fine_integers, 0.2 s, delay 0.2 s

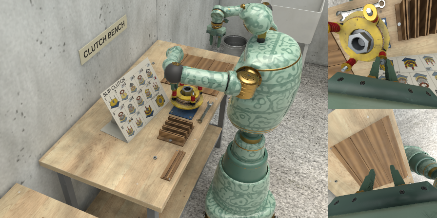R 370 -391 216, 0 0 -100, -98 20 0, 43. L 452 71 160, 0 0 -100, 44 90 0, 16. Base. Camera -144 1514 1273, 32 -70 -63, -91 -41 -1
36998,-39065,21577,19889,-24319,-15,4284,45232,7108,15987,7121,30547,-34,1590,0,0,0

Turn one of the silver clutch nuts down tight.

36925,-39006,21617,19887,-24316,2,4284,45103,7222,15940,19423,24617,91,0,0,10,2
